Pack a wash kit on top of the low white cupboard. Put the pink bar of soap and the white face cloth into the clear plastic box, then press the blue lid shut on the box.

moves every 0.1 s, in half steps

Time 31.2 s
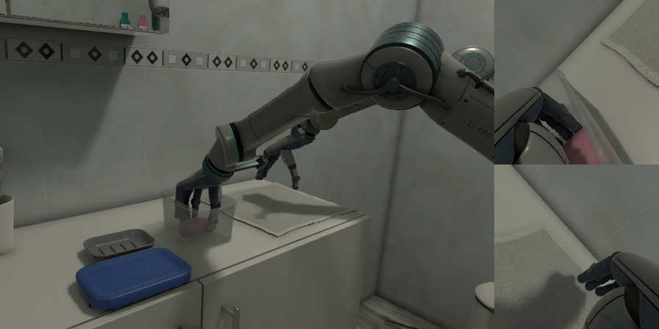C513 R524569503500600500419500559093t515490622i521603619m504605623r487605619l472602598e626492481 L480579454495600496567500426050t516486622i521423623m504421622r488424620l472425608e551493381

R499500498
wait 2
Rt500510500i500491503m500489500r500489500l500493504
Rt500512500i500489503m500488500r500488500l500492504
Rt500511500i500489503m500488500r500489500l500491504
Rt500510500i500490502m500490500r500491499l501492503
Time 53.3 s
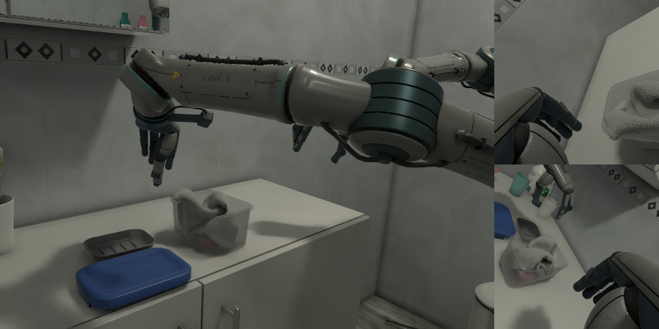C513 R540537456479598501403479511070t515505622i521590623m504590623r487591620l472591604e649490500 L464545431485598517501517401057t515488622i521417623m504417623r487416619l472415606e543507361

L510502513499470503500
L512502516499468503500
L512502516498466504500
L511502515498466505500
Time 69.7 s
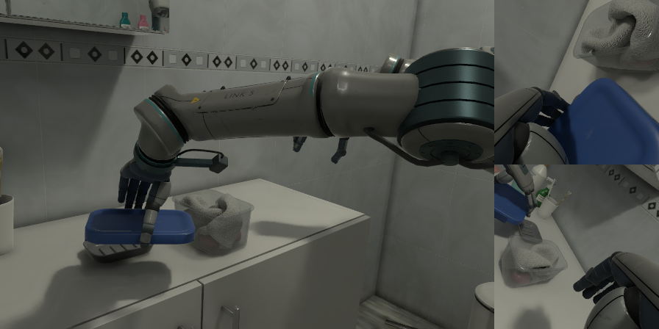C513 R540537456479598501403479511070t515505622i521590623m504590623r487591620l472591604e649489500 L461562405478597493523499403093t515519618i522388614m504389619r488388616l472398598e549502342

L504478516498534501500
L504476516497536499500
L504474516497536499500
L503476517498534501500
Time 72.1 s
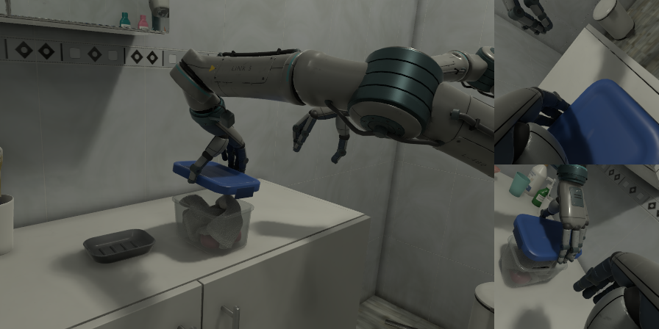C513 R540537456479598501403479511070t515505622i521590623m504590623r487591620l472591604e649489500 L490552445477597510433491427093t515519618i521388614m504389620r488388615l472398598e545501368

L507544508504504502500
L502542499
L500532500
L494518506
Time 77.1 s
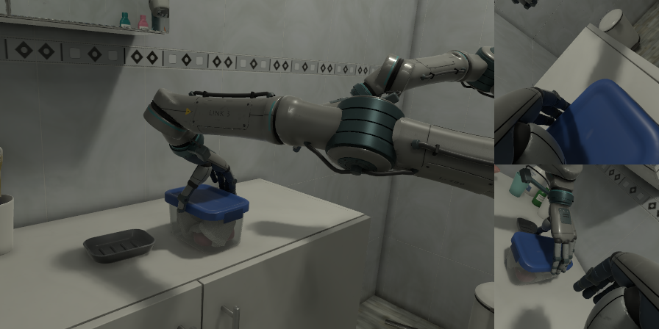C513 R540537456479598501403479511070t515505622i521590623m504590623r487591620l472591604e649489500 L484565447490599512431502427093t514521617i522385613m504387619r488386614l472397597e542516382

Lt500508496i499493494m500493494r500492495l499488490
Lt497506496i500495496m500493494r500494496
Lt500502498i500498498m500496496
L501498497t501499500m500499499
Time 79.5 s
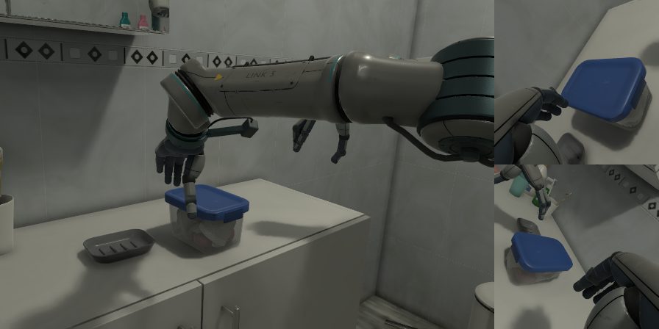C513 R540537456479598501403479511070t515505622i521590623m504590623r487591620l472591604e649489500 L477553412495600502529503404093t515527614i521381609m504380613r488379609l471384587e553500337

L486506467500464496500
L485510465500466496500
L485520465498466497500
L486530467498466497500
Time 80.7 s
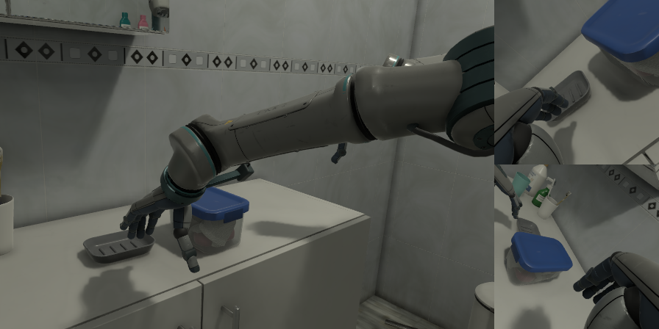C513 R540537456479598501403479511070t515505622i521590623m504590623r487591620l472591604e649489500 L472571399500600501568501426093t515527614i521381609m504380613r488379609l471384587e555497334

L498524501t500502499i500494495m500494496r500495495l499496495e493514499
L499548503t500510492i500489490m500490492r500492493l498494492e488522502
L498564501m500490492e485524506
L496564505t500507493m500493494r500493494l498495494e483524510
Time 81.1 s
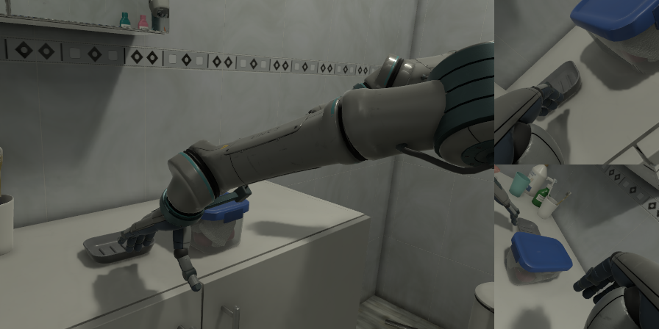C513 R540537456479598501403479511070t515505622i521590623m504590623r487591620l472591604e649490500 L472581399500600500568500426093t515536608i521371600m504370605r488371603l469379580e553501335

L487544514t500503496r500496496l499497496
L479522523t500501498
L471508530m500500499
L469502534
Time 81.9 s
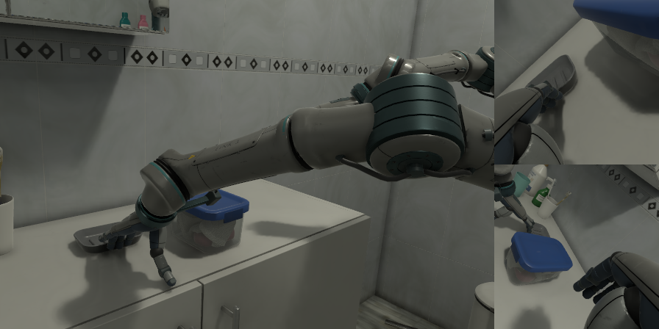C513 R540537456479598501403479511070t515505622i521590623m504590623r487591620l472591604e649489500 L459586413500600500568500426093t515537605i521370599m504369603r487368600l468376577e544509351

L463500540
L464500539
L464500539500500500500
L465500536
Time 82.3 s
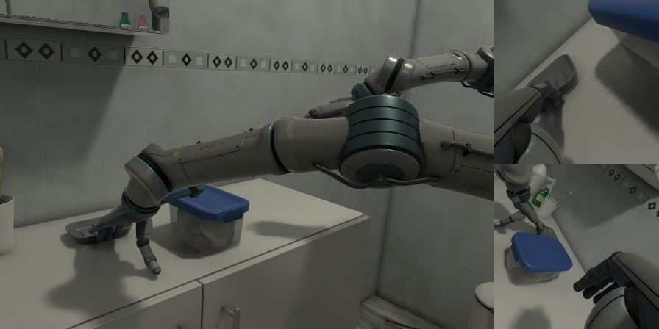C513 R540537456479598501403479511070t515505622i521590623m504590623r487591620l472591604e649489500 L451586422500600500567500426093t515537605i521370599m504369603r487368600l468376577e540515364

L471500530
L481500522
L492496509
L501492497
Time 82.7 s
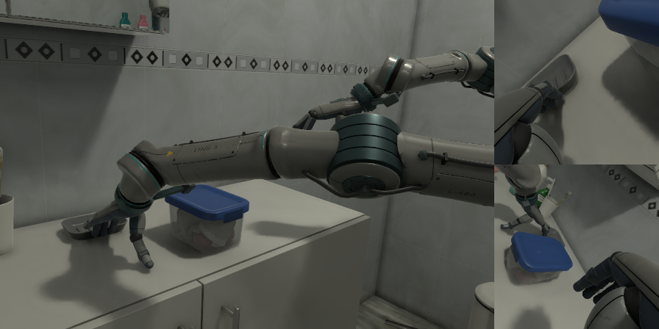C513 R540537456479598501403479511070t515505622i521590623m504590623r487591620l472591604e649489500 L448586426500600500567500426093t515537605i521370599m504368603r487368600l468376577e540522373

L516478479
L529462465
L536440461
L535424464
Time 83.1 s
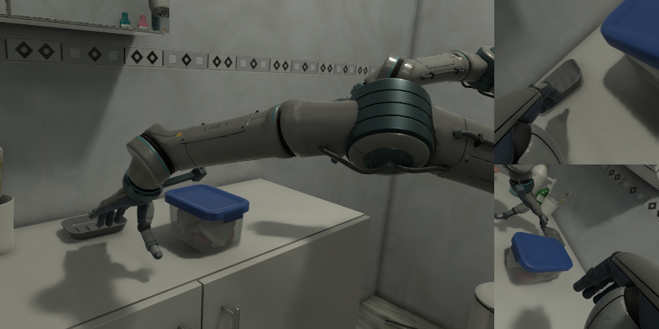C513 R540537456479598501403479511070t515505622i521590623m504590623r487591620l472591604e649489500 L454576419500600501568501426093t515537605i521370599m504368603r487368600l468376577e542510361

L531416466
L530420467e525458447
L524436473
L517454481
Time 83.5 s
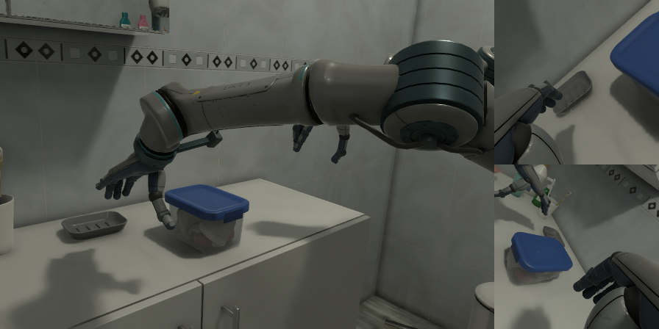C513 R540537456479598501403479511070t515505622i521590623m504590623r487591620l472591604e649489500 L460560412500600501568501426093t515537605i521370599m504368603r487368600l468376577e547501350

L508478491
hold
hold
hold
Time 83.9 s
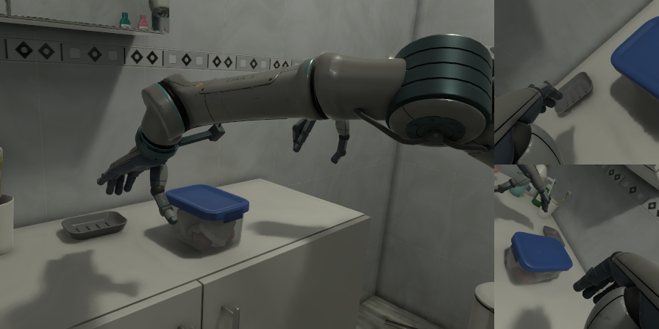C513 R540537456479598501403479511070t515505622i521590623m504590623r487591620l472591604e649489500 L460559412500600500568500426093t515537605i521370599m504368603r487368600l468376577e548499348

hold
hold
hold
hold
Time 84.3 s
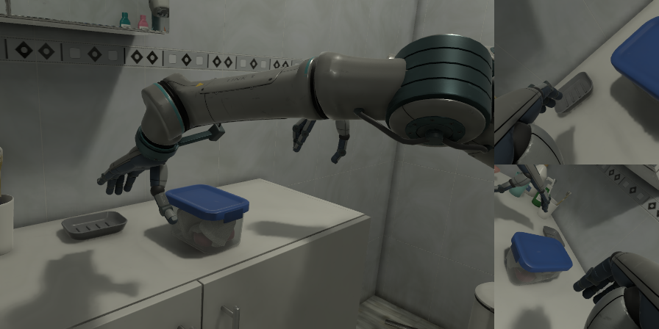C513 R540537456479598501403479511070t515505622i521590623m504590623r487591620l472591604e649489500 L460559412500600500568500426093t515537605i521370599m504368603r487368600l468376577e548499349

hold
hold
hold
hold
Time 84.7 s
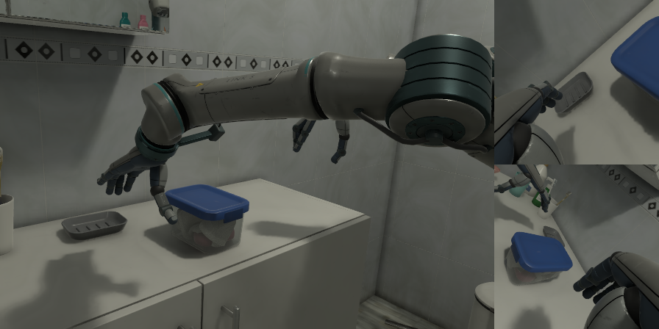C513 R540537456479598501403479511070t515505622i521590623m504590623r487591620l472591604e649489500 L460559412500600500568500426093t515537605i521370599m504368603r487368600l468376577e548499349

done
